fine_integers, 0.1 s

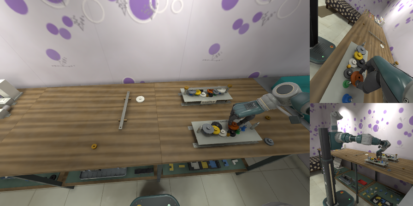R 409 -429 91, -2 1 -100, 18 98 0, 13, tips 15 27 124, 15 65 126, 7 45 63, -10 42 56, -22 42 51. Base. Camera 130 -12 590, 67 -5 -74, -7 -100 0
40937,-42904,9071,-2790,-31114,-73,1290,1510,2696,12426,1533,6480,12574,655,4492,6264,-1010,4216,5613,-2207,4222,5093,0,0,0

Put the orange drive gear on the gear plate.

40962,-42906,8905,-2796,-31119,-70,0,1607,3791,12167,1719,5172,12200,654,4495,6259,-1045,4150,5656,-2170,4231,5096,-3,-19,2
